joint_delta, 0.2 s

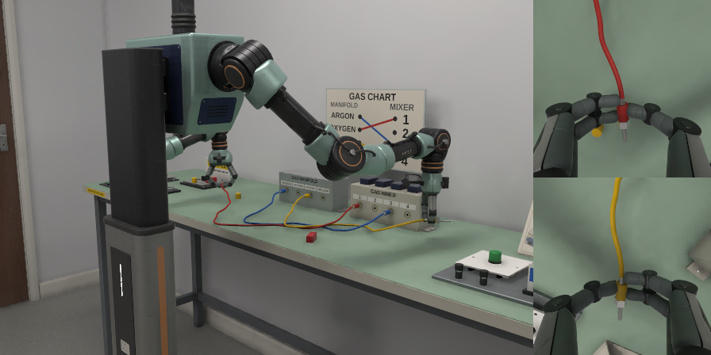R joints 30 28 67 24 -100 -48, 548 -462 63, 0 0 -100, 80 60 0, 6, tips 0 -13 129, 12 10 130, -12 11 130. L joints 7 28 103 32 -107 -37, 450 357 63, 2 -5 -100, -72 69 -5, 7, tips 0 13 129, 12 -10 130, -12 -11 130. Torso joints 812. Base. Camera -826 -1277 478, 67 72 -18, 73 -68 -1

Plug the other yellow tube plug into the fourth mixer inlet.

R490481535487481421494t500514491i500488493m500488493 L537420488428468395493t500487491i500511493m500511494 B500500500
